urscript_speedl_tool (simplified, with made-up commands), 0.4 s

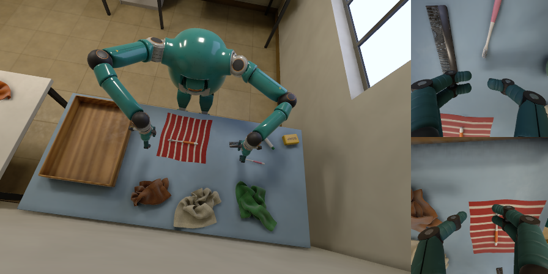R -200 964 364, 0 100 1, 12 -1 99, 45, tips 0 -32 145, 12 30 146, -12 30 146. L 316 1051 330, -1 100 0, -6 0 -100, 25, tips 0 21 129, 12 -20 131, -12 -20 131. Base. Camera 1117, 9 92 38, 99 -10 0

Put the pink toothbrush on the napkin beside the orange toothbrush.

right: speedl(in_tool([0.000, 0.000, 0.000, 0.00, 0.00, 0.00]), a=5)
right: rq_move(165)
right: set_thumb([0.000, 0.000, 0.000])
right: set_index([0.000, 0.000, 0.000])
right: set_middle([0.000, 0.000, 0.000])
left: speedl(in_tool([0.169, 0.033, 0.012, 0.00, 0.01, -0.03]), a=5)
left: rq_move(204)
left: set_thumb([0.000, 0.000, 0.000])
left: set_index([0.000, 0.000, 0.000])
left: set_middle([0.000, 0.000, 0.000])
set_base([0.000, 0.000, 0.000])
